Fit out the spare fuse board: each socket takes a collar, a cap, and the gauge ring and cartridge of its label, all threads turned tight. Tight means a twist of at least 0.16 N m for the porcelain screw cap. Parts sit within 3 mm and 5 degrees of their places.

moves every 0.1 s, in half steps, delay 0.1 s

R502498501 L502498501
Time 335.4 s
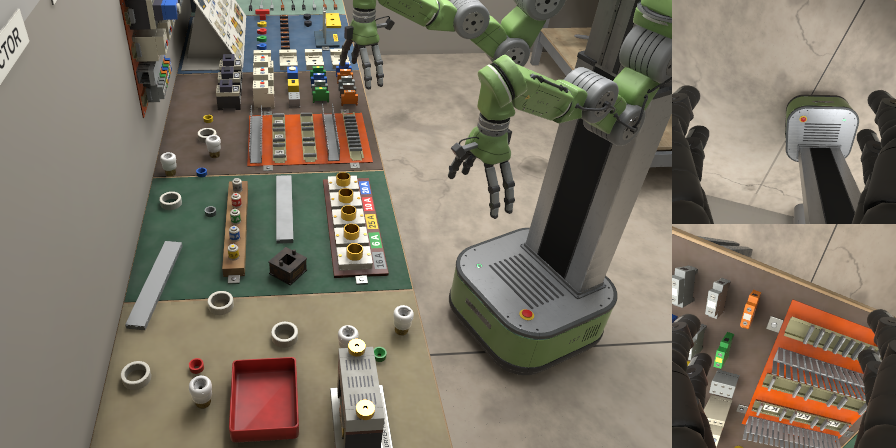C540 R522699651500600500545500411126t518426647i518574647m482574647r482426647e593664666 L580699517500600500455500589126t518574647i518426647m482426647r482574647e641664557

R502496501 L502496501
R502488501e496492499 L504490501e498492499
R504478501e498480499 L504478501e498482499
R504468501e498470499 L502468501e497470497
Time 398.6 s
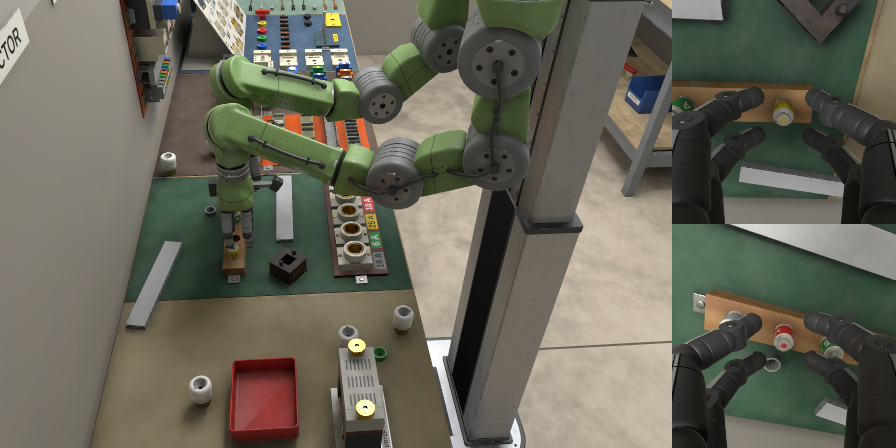C540 R453709535500600500537500407032t518476646i518524647m482524646r482476647e526665554 L456710491500600500508500400031t519524646i518477647m482476647r482524647e531656471

hold
hold
hold
hold
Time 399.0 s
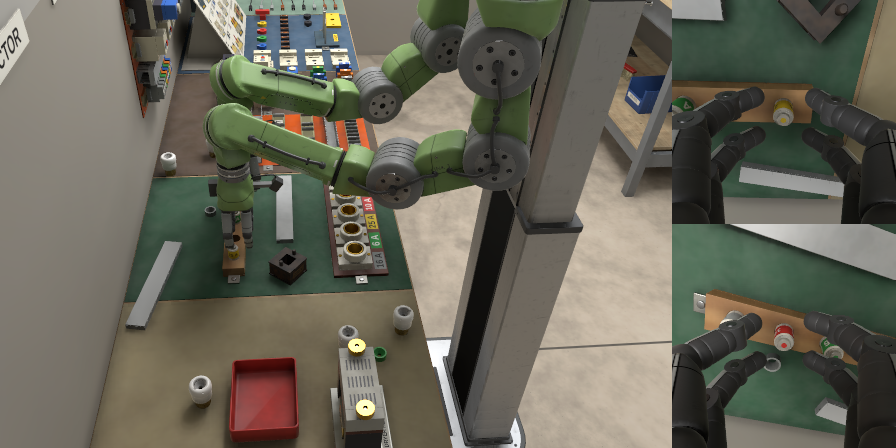C540 R453709536500600500537500407032t518476646i518524647m482524646r482476647e526665554 L456710491500600500508500400031t519524646i518477647m482476647r482524647e531656471

hold
hold
R502514500
R500530500t500502500i500498500m500498501r500502500
R500534500i500496499m500497500r500505499
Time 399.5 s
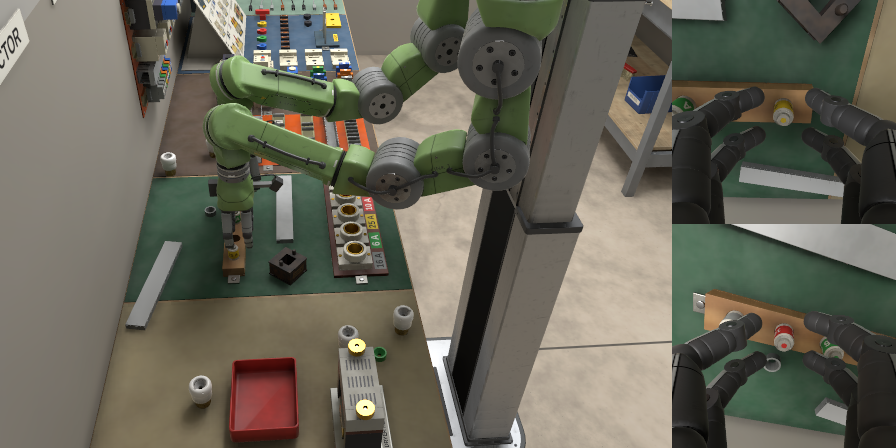C540 R453712535500600500537500407032t518476646i518524647m482524646r482476647e526666554 L456710491500600500508500400031t519524646i518477647m482476647r482524647e531656471

R500530500t500506498i500490497m500491498r500510497
R502522500t500504500i500496500m500496500r500504500
R504514500t500504501i500497501m500496501r500503501
Ri500499501m500502501r500497501
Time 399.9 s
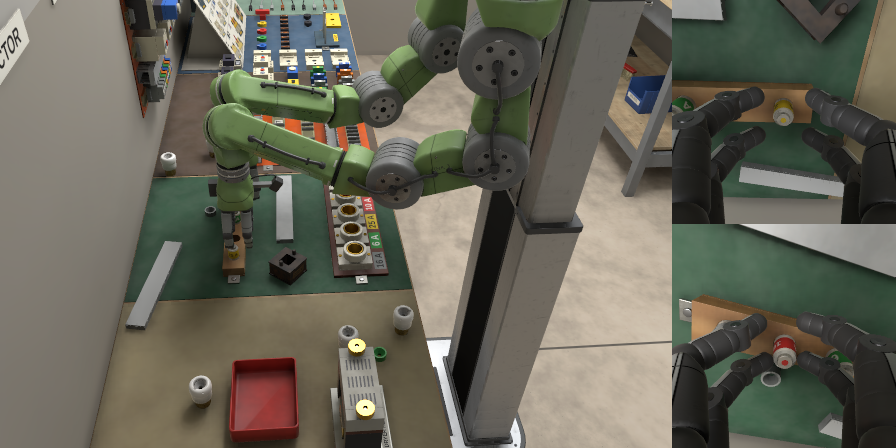C540 R453718535500600500537500407020t518481646i518517645m482518646r482483646e527667555 L456710491500600500508500400031t519524646i518477647m482476647r482524647e531656471

R502502500t500499500i500501500m500499500r500501500
Rt500503498i500495498m500494498r500506498
R502496500t500509496i500487495m500485495r500515495
R502482500t500512496i500483494m500482493r500518493
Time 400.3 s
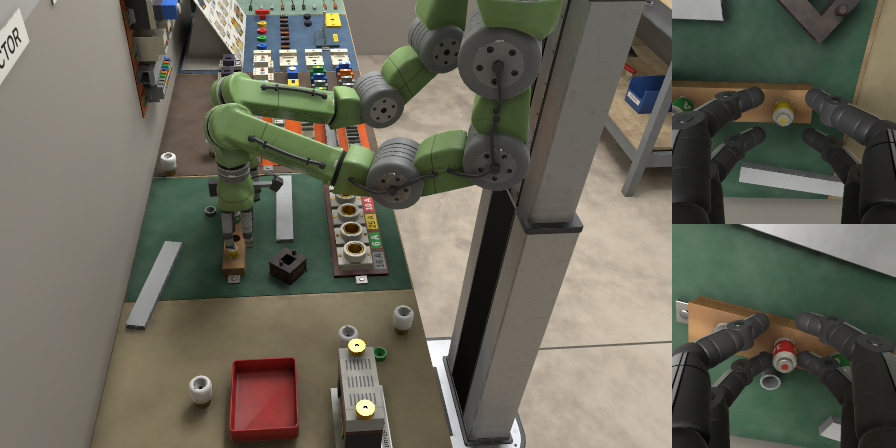C540 R453718535500600500537500407016t518483646i518515645m482517646r482483646e527667555 L456710491500600500508500400031t519524646i518477647m482476647r482524647e531656471

R504466500
R512442501500504500500i500494498
R526426502500510500500t500493504i500512505m500499501r500500501
R556436504500512500500
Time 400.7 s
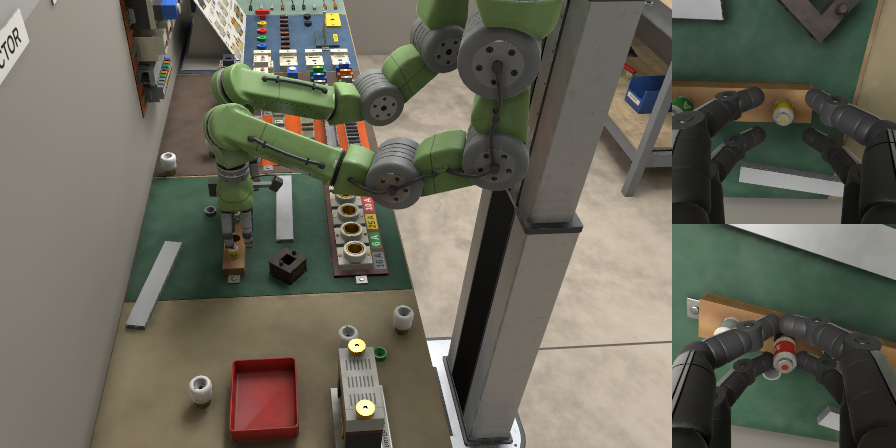C540 R454709536500600500535500406000t518491643i518504642m482516646r482484646e528664555 L456710491500600500508500400031t519524646i518477647m482476647r482524647e531656471

R586458506500512498500
R604478508500510498500
R610492508500512498500
R610500508500512498500m500497499r500503499
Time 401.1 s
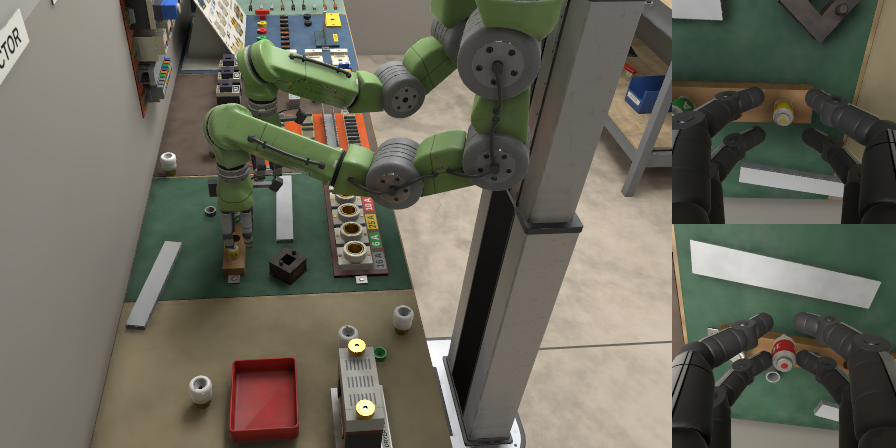C540 R472701537499600500527500404015t518484647i518515646m482517648r482482647e546662559 L456710491500600500508500400031t519524646i518477647m482476647r482524647e531656471

R610500508500512498500e600478533 Le498502500
R610500508500512498500
R610502508500512498500m500496498r500504499
R610506508500510498500e591492547
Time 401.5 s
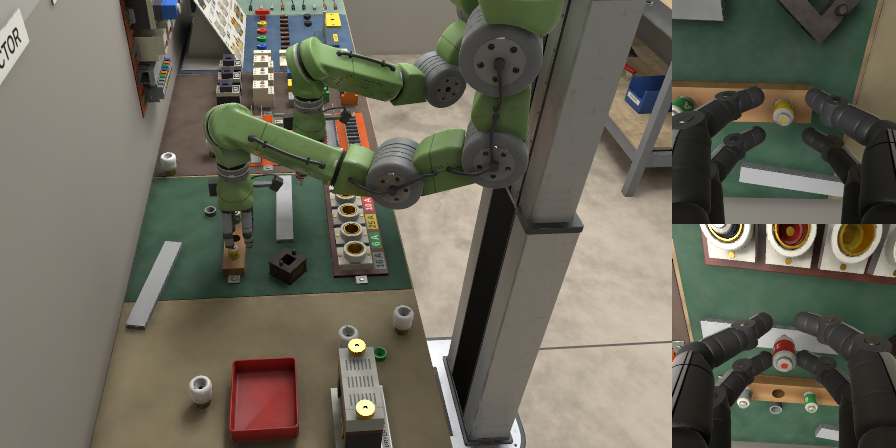C540 R495701539499600500518500402015t518484647i518516646m482517647r482483647e567658567 L456710491500600500508500400031t519524646i518477647m482476647r482524647e530657471

R606510508500510498500e583496550 Le500496500
R580522508500512498500e561506541 Le500492500
R550528506500512498500r500505498
R522522502m500496499
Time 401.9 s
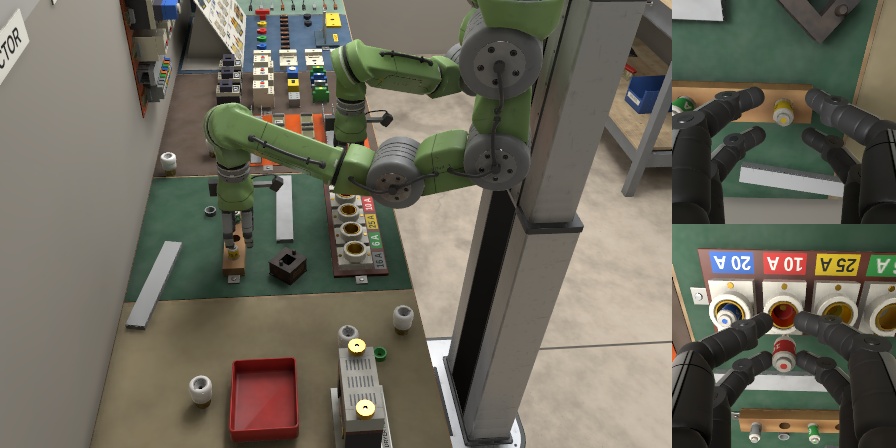C540 R514705541499600500510500400015t518484647i518516646m482517647r482483647e581659576 L457710491500600500508500400031t519524646i518477647m482476647r482524647e530656471

R508508499
Rr500505498
Rm500495498
Rm500494498
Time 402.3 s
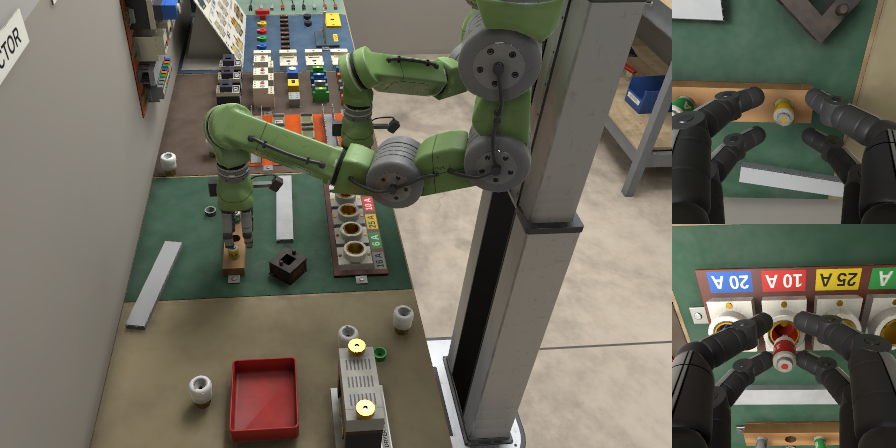C540 R515706541500600501508501400015t518484647i518516646m482517647r482483647e582659577 L456710491500600500508500400031t519524646i518477647m482476647r482524647e530656471

Rr500505498
hold
R500502500r500506498 L502506500
R500506500m500494498 L502522500
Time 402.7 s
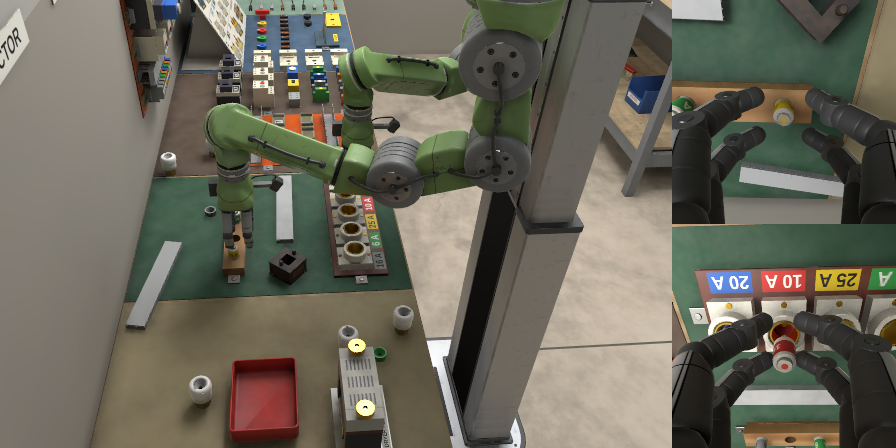C540 R515706541500600500508500400015t518484647i518516646m482517647r482483646e582659577 L456710491500600500508500400031t519524646i518477647m482476647r482524647e530656471

R500514500r500506499 L504532500t500499500i500504499m500503499r500497499
R502522498m500493498 L504534500t500495499i500509498m500509498r500491498
R502526498498500500500 L502526500t500496500i500505500m500505500r500495500
R502526500r500507498 L502518500t500496500i500504500m500504500r500496500
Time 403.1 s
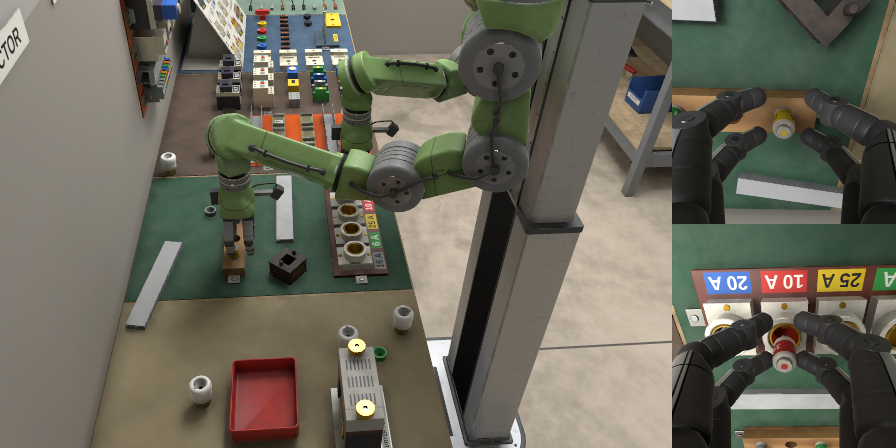C540 R515710541500600500508500400015t518484647i518516646m482517647r482483647e582661577 L457717491500600500508500400024t519521646i518482646m482481646r482519646e531659471

R502524500 L502510498t500497501i500502501m500502501r500498501
R502518500m500493498 Lt500498500i500500501m500499500r500501500
R502510498t500495499i500505500m500498498r500502498 Lt500498499i500505498m500505498r500495498
R502504498500502500500t500491500i500509500m500503499r500497498 L502500500t500494497i500511496m500511496r500489496
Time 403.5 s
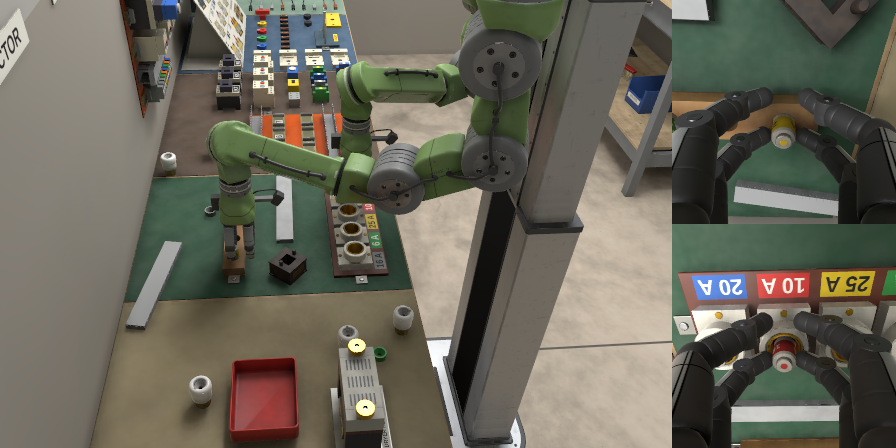C540 R515715541500600500508500400016t518484647i518516646m482517647r482483647e583662577 L457718491500600500508500400018t519518646i518483647m482482647r482518646e531659471

Rm500505499r500495498 L502490500t500491496i500516493m500516494r500484494
R502498500m500506499r500495499 L502474500i500512495
Rm500505500r500495501 L510454505i500506497
Rm500504501r500496501 L523432512i500502499
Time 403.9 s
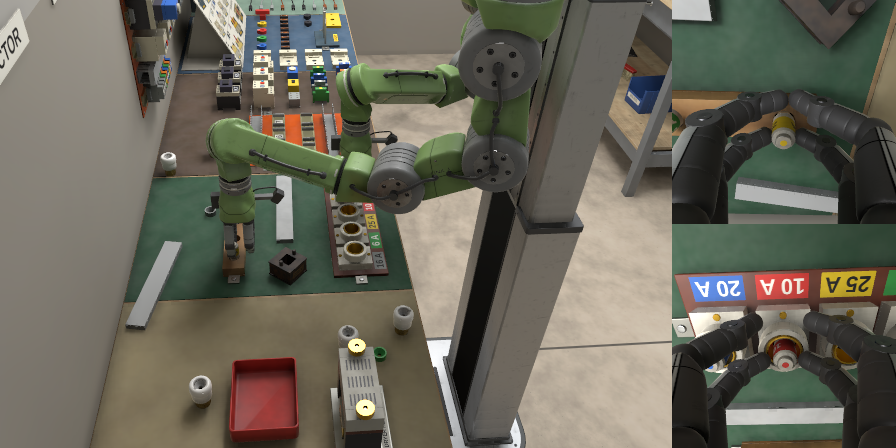C540 R515715541501600500507500400032t518476647i518524646m482522645r482479645e582662577 L457715491500600500508500400000t519510643i518497641m482484646r482517646e531658471

R502488500 L546436523t500505502i500493503m500505498r500495498
R504474500e496498500 L573458539t500507503i500490504m500503500r500498500
R486470505502502504500t500495499i500505500m500506500r500494500e489502489 L593482551t500505502i500494503m500505499r500495499
R451480512502504506500t500493499i500508500m500508500r500492500e474512470 L600494554t500497499i500504499m500512496r500488496
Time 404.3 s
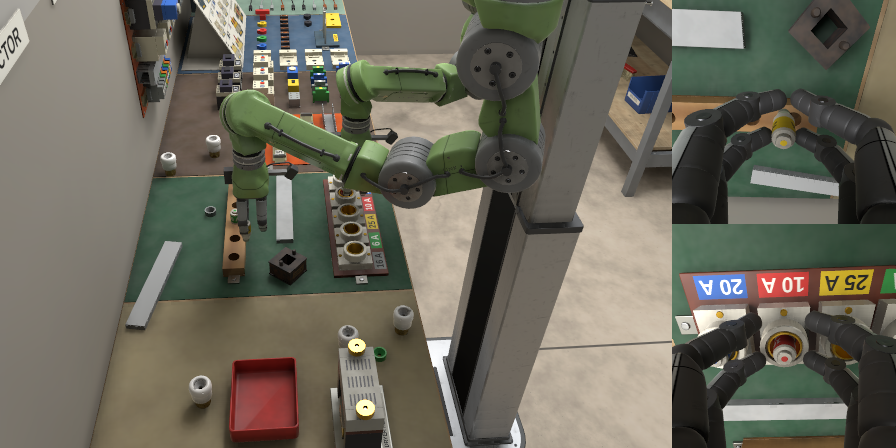C540 R515712541500600500507500400033t518475647i518525647m482525646r482476646e582662576 L468704498499600500508500400009t519515645i518490644m482483646r482518646e542656471

R420490520501506508500t500494500i500507500e457520455 L600500554t500493497i500510496m500515494r500484494
R404496525503508508500e443526454 L598502553m500515494r500485494e533504492
R398498527503508510500e462514475 L598500553i500504497e549506486
R396500528503508510500 L598500553t500499500i500501499
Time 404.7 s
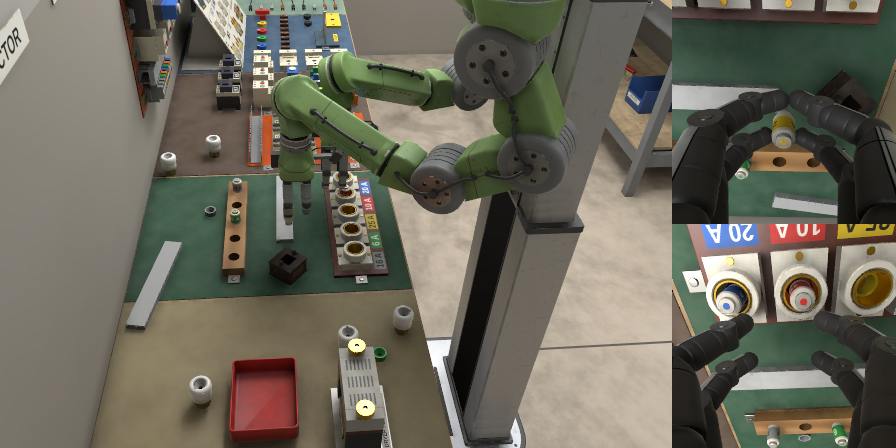C540 R497710546495600501502501400047t518468647i518532647m482532646r482468646e571665566 L489704510500600500508500400000t519510643i518497642m482484646r482516646e554658469

R395500530501508510500 L600502554t500505502i500492503m500505498r500495498
R397500531501508510500 L600504554t500507503i500491504m500503499r500498499
R398498529503508512500 L587508546t500502501i500497501m500508497r500492497
R396498526503508512500 L564516535t500495498i500507497m500515494r500485494
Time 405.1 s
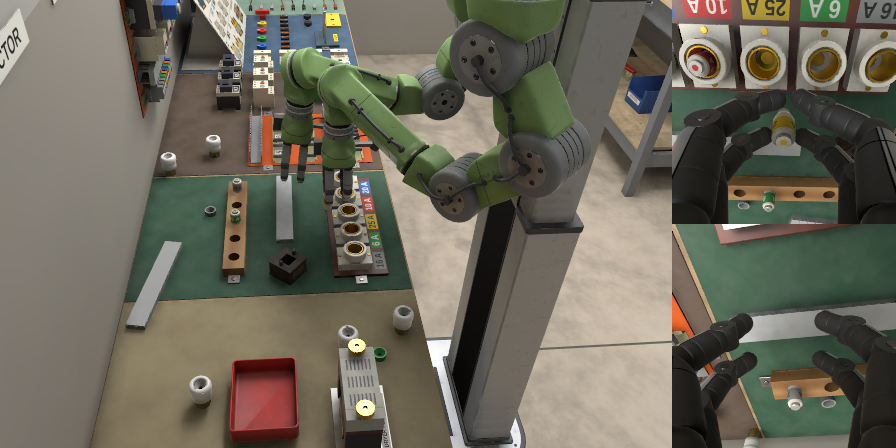C540 R475710552488599502496502400048t518468647i518532647m482532646r482468646e554667562 L510704521499600500508500400009t519515645i518490644m482483646r482517646e560660465

R396498528501508512500 L539516521i500509496
R398500529501508512500 L517508509
R398500527501508512500
R398498527501508512500 Li500502499
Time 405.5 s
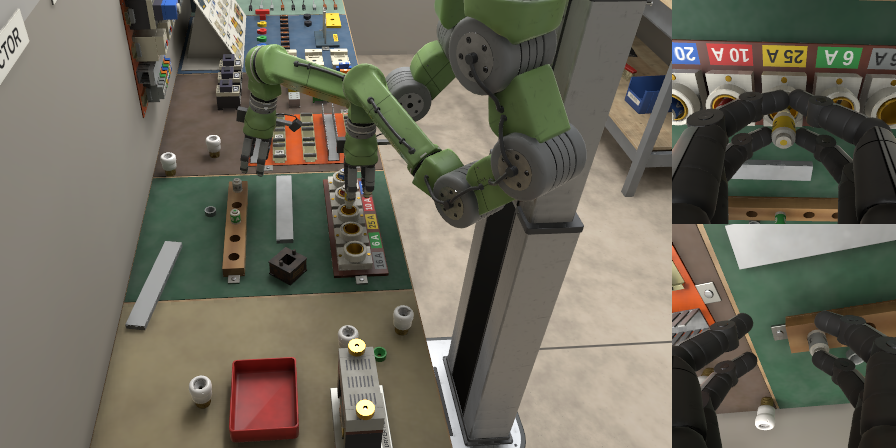C540 R452711558481598504490502401048t518468647i518532647m482532646r482468646e536667561 L517707525500600500508500400000t519510643i518496641m482484646r482516646e561662464

R398498527501508512500 L502500498500500500500t500502500i500498501m500510496r500490496
R398500527501508512500 Lt500507502i500490503m500503499r500498499
R398498529501508512500 Lt500505502i500493503m500505499r500495499
R400498527501508512500 Lt500499500i500501500m500511496r500488496
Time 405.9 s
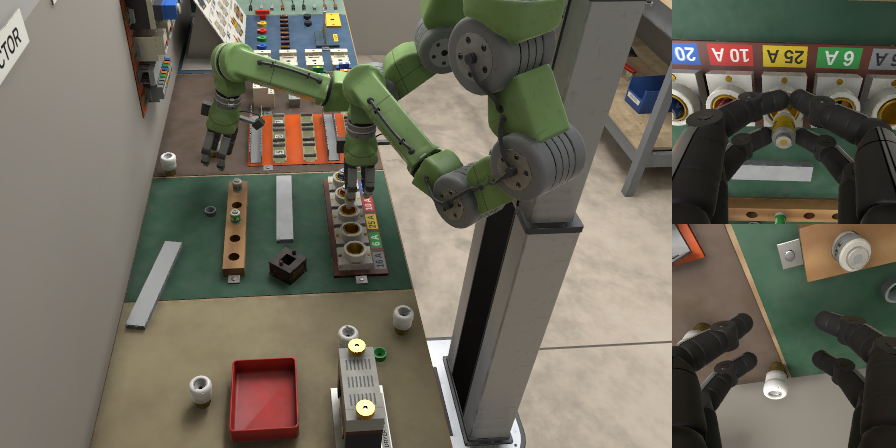C540 R430711565475597506484501401048t518468647i518532647m482532646r482468646e519664562 L517707525500600500508500400006t519514644i518492643m482484646r482517646e561662464

R412498524501506512500 Lt500493497i500508496m500515494r500485494
R431498517501506512500 Lr500485494
R459498509499506510500 Lt500497499i500505498
R486498503 Li500502500
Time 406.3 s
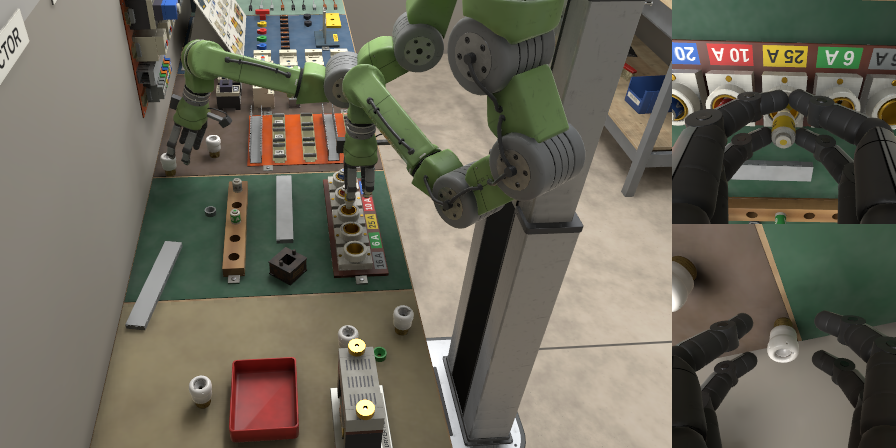C540 R412711570469595507479500402048t518468647i518532647m482532646r482468646e508659563 L516707525500600500508500400000t519510642i518496641m482484646r482516645e561662464

Lt500505502i500493503m500505498r500495498
R502498498 Lt500505502i500493503r500495499
R500500496502500502500 Lt499500500i500499500m500511496r500489496
R500500498 Lt500495498i500506497m500515494r500485494
